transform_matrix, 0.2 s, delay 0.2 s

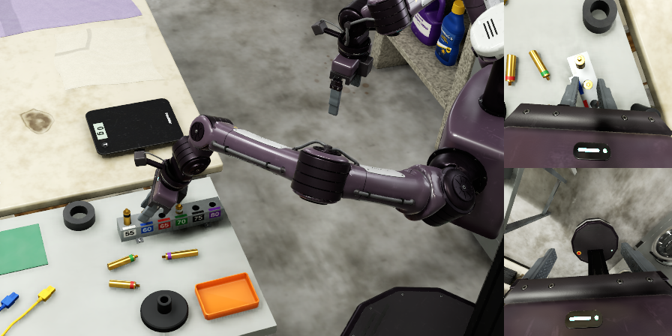R 373 46 273, 0 0 -100, 0 -100 0, 110. L 662 420 66, 44 21 -88, 42 -91 0, 30. Camera -92 1462 1450, 31 -65 -70, -87 -49 6
right matrix: 1.000 0.000 -0.002 0.373 0.000 -1.000 -0.002 0.046 -0.002 0.002 -1.000 0.273; gripper: 0.110
left matrix: 0.794 0.423 0.436 0.662 0.370 -0.906 0.207 0.420 0.483 -0.003 -0.876 0.066; gripper: 0.030

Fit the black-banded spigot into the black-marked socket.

right matrix: 1.000 0.000 -0.001 0.373 0.000 -1.000 -0.001 0.046 -0.001 0.001 -1.000 0.273
left matrix: 0.794 0.423 0.437 0.668 0.370 -0.906 0.205 0.426 0.482 -0.002 -0.876 0.114
